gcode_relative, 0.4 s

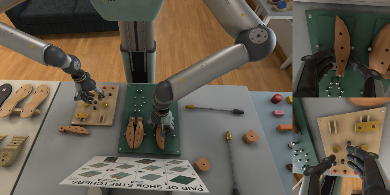R 315 -183 75, 2 16 -99, -3 -99 -16, 28, tips 0 -24 145, 23 22 146, 0 22 146, -23 22 146. L 443 151 32, 3 2 -100, -2 -100 -2, 40, tips 0 30 145, 23 -28 147, 0 -28 147, -23 -28 147. Base. Camera 783 118 775, -57 -5 -82, -5 100 -2

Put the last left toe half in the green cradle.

T2 G91 G1 X0.0 Y0.2 Z44.5
